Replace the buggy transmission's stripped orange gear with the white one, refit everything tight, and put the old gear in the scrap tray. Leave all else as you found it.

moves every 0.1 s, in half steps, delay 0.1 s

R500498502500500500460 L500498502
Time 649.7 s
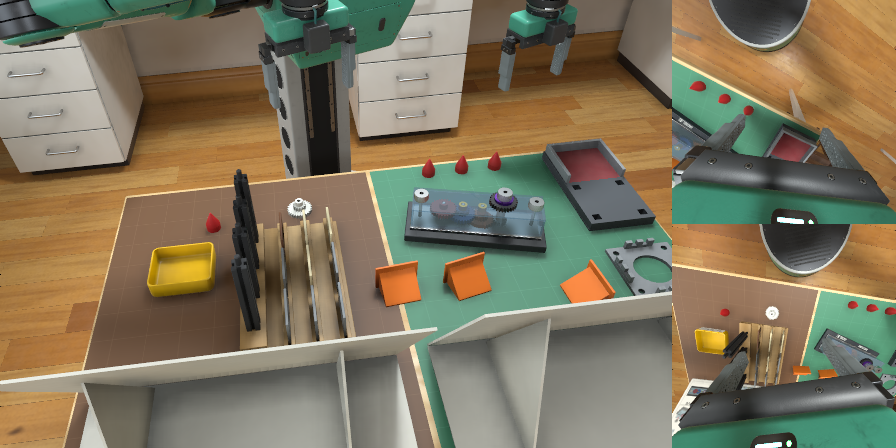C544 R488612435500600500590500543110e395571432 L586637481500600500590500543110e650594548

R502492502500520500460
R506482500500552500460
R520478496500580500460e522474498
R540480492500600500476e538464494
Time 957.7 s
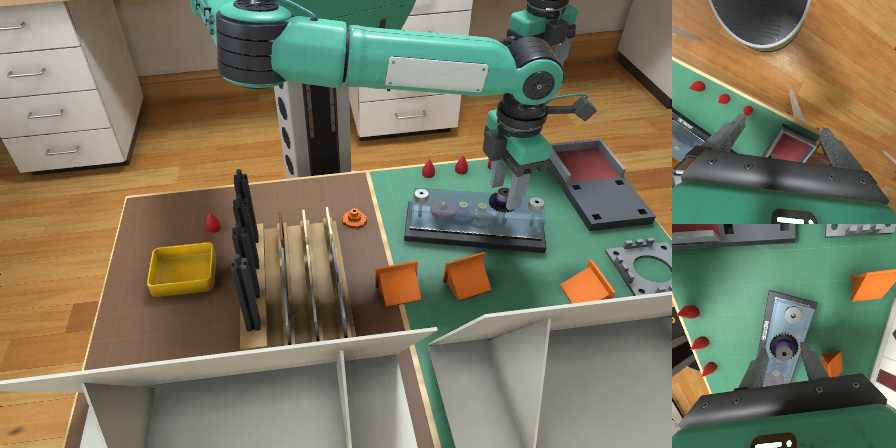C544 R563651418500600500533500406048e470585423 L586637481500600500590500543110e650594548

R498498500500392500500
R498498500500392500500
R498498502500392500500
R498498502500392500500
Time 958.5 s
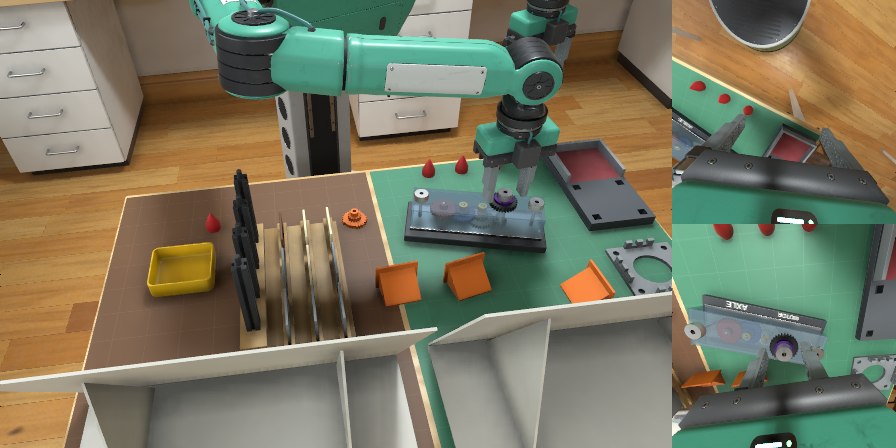C544 R563651418501600500596500529042e469588423 L586636481500600500590500543110e650594548

R498498500500548502477
R498498500500590500500
R496498500500610500500
R496498500498612500500e502490502
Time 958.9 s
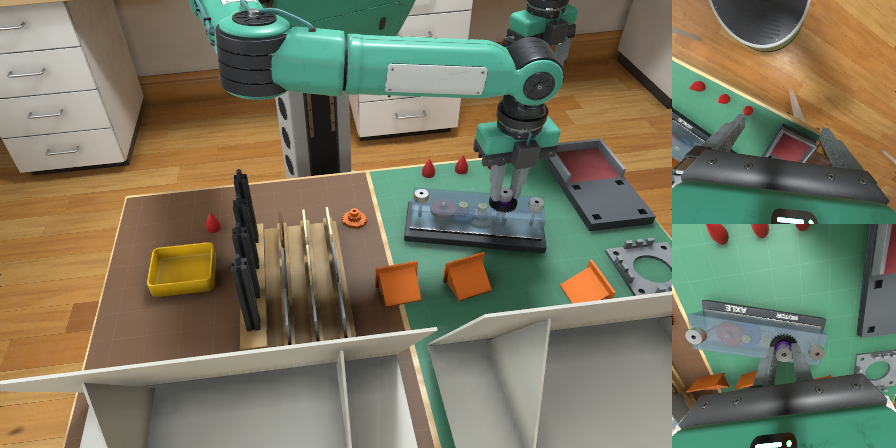C544 R563651418500600500600500506023e470588423 L586637481500600500590500543110e650594548

R496498500498614500500
R496498500500614500500
R496498500500614500500
R496498500500614500500e506488504
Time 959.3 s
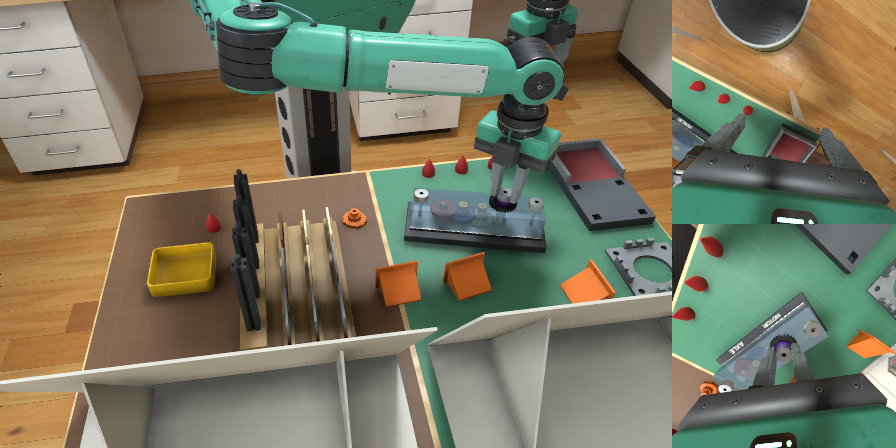C544 R563651418500600500573500432023e470586423 L587637481500600500590500543110e650594548

R494498500500612500500
R494498500500612500500
R494498502500612500500
R494498502500612500500
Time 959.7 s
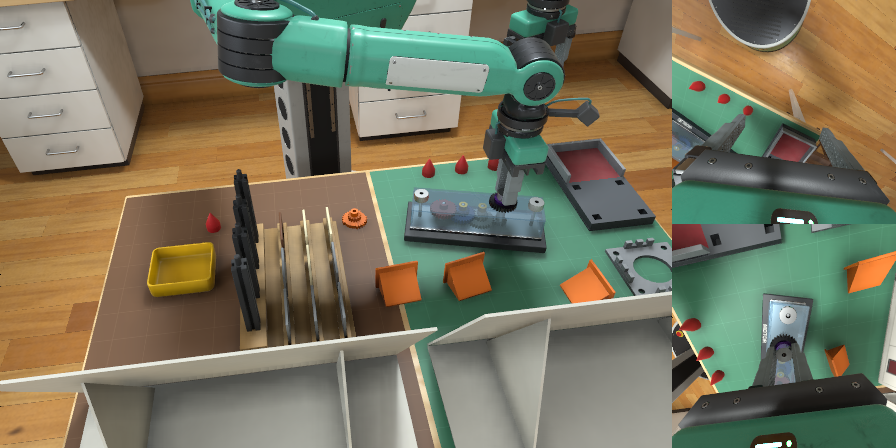C544 R563651418500600500501500400023e470584423 L587637481500600500590500543110e650594548

R494498502500614500500
R494498502500614500500
R494498502500614500500
R494498504500612500500e506486504
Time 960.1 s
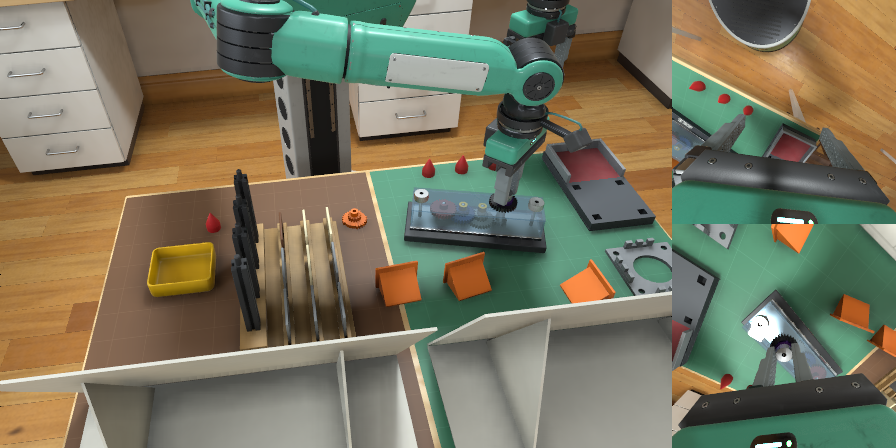C544 R563651418501600500428500431023e470582424 L586637481500600500590500543110e650594548

R496498504500612500500
R496498504500614500500
R496498504500612500500
R496498502500604500500
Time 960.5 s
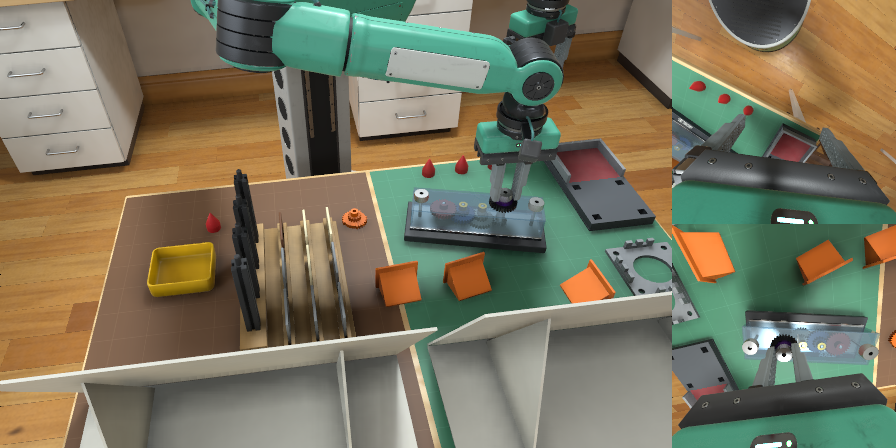C544 R563651418500600499400500504023e471579424 L586637481500600500590500543110e650594548

R496498500502568500500
R496498500502528500500
hold
hold
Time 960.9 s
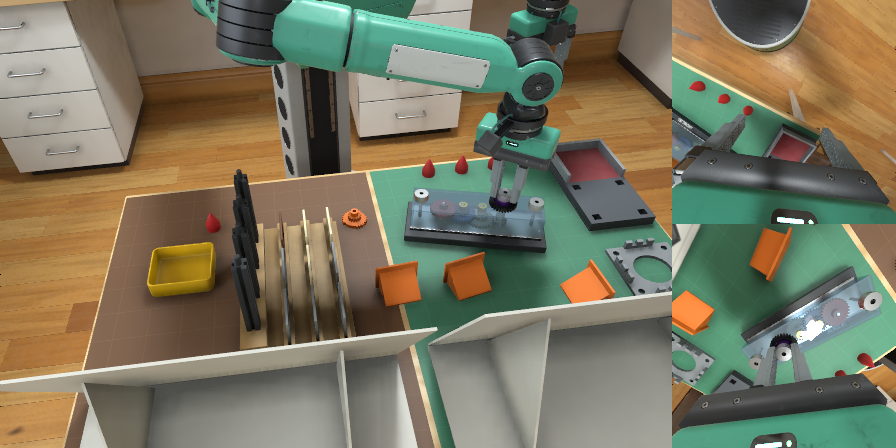C544 R563651418500600500414500552021e471578425 L586637481500600500590500543110e650594548

R496498502498538500500
R496498502498568500500e508486506
R496498502500554500500
R496498502500524500500
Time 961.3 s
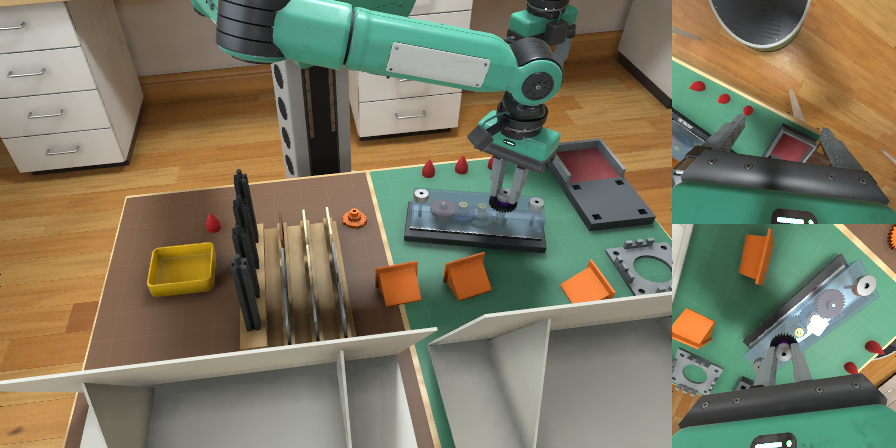C544 R563651418500600499428501570021e472576425 L586637481500600500590500543110e650594548

hold
hold
R496498502500540500500
R496498502500570500500
